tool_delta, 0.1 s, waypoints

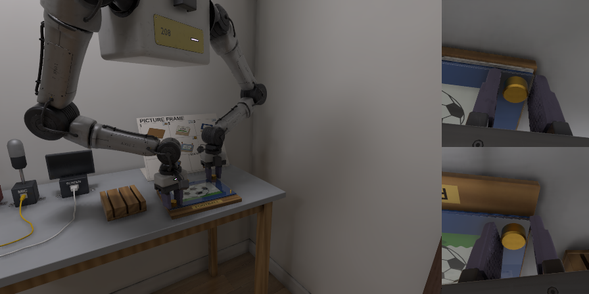R -160 360 694, 0 100 0, -72 0 -69, 32. L -33 360 926, -1 100 0, 89 1 45, 32. Base. Camera 398, 0 25 97, 100 0 0

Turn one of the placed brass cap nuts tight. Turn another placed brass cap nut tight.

R500498499500500449500 L500500500500500450500 B500500500
